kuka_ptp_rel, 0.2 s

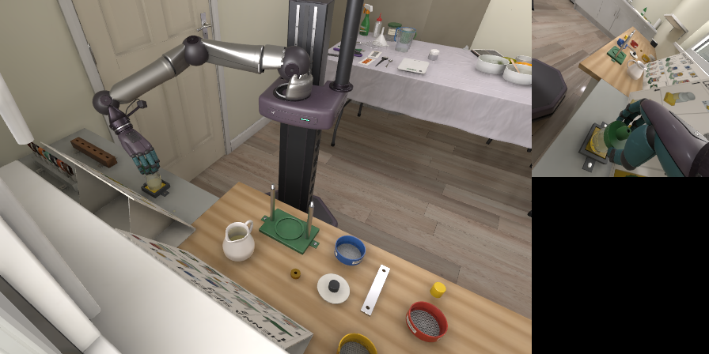R joints 75 86 70 54 -38 85 -106, 474 -361 109, 0 0 -100, 24 97 0, 46, tips 15 17 124, 21 77 125, 4 78 125, -13 70 122, -28 73 109. Torso joints 718. Base. Camera 1053 343 771, -69 -31 -66, -41 91 0

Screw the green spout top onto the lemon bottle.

PTP_REL {A1 -2.46, A2 0.69, A3 -0.62, A4 -3.29, A5 -0.93, A6 4.00, A7 -5.69}
GRIP(30.5)
